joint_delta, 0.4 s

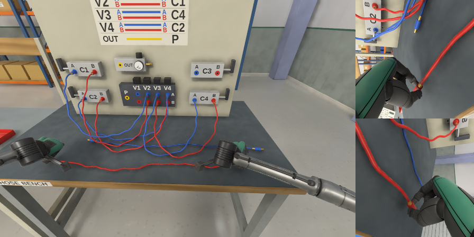R joints 61 42 -74 104 13 -98 47, 528 -246 28, -3 -62 -79, 100 -7 1, 1, tips 15 36 124, 16 59 125, 7 45 62, -10 41 56, -22 41 51. L joints 73 75 -88 92 27 -48 32, 555 521 29, 8 61 -79, -100 9 -3, 2, tips 14 -35 124, 16 -58 126, 6 -45 63, -10 -42 56, -22 -42 51. Torso joints 273. Base. Head 0 28. Camera 134 0 498, 84 0 -55, 0 -100 0

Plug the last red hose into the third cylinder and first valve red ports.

R531590522617554567393499t503516494i503484494m500500500r500502499l500500500 L548576534592625535308498t504482494i503520492m500500499r500498500l500500500 B500500500
